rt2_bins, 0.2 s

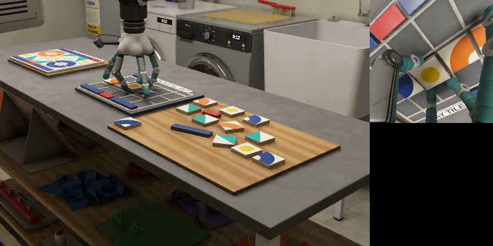R 622 55 35, 0 1 -100, 95 -30 0, 51, tips 0 -33 147, 101 -33 138, 19 28 146, -20 28 146, -102 -33 139. Base. Camera -452 -782 436, 79 49 -36, 53 -85 1

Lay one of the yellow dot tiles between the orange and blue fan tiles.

0 128 128 126 128 128 128 170 128 127 128 128 128 128 128 129 128 128 129 128 128 128 128 128 128 128
